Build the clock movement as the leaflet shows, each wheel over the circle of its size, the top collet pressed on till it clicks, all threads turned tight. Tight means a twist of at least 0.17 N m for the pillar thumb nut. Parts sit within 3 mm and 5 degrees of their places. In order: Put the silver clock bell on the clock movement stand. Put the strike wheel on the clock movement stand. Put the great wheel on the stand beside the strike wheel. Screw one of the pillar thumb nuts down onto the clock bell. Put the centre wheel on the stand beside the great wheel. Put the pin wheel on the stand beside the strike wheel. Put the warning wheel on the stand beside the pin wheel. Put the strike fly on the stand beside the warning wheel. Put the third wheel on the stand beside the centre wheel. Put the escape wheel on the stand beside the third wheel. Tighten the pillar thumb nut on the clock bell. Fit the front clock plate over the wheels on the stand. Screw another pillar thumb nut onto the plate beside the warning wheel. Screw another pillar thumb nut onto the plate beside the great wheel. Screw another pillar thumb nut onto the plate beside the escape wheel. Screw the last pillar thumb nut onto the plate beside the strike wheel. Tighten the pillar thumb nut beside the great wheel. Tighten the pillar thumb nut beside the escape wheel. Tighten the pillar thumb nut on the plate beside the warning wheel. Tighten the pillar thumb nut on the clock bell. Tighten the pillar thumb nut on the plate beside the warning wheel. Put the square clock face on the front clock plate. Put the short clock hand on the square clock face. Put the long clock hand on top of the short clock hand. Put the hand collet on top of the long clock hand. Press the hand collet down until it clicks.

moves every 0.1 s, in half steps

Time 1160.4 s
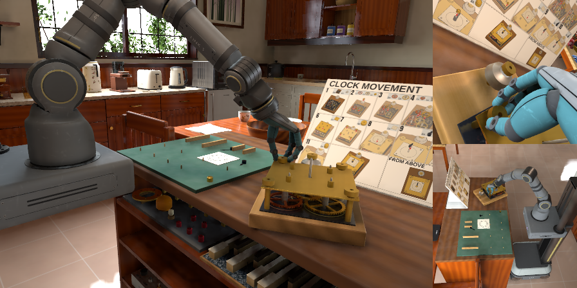C515 R540553429499600500599500511014t514526604i521551605m502553605e453459433

R501498496500526500500m502483492
R501498496498522500500
R502498498500518500500
R502500498500514500500
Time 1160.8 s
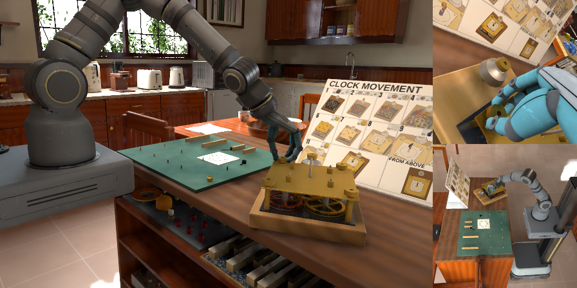C515 R540553429500600500600500500014t514526604i522552605m503554605e452460437

R502500498500512500500
R502500498500510500500
R500500498500510500500
R500500498500512500500
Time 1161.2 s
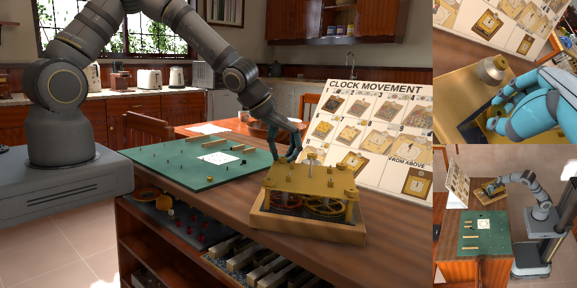C515 R540553429500600500600500495014t513526604i522552605m503554605e451461440

R502500498500514500500
hold
hold
hold
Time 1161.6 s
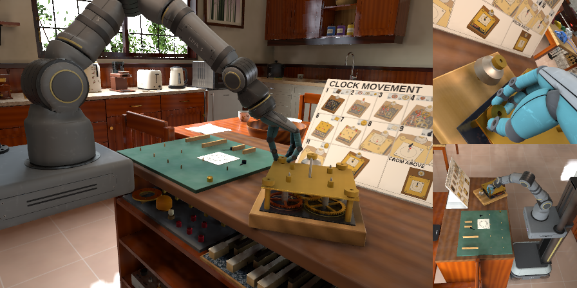C515 R540553429500600500599500490014t512526604i522552605m504554605e451462443

hold
Ri496484493m501482491
hold
R502500498500504500500
R502500500500506500500
